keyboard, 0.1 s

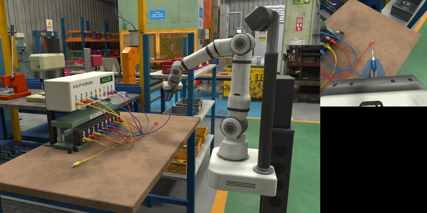R 43 323 1658, -22 84 50, 92 0 40, 14. Base. Camera 1381, 0 22 98, 100 1 0

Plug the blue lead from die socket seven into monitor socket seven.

> a8 r11 s16 q4 x14
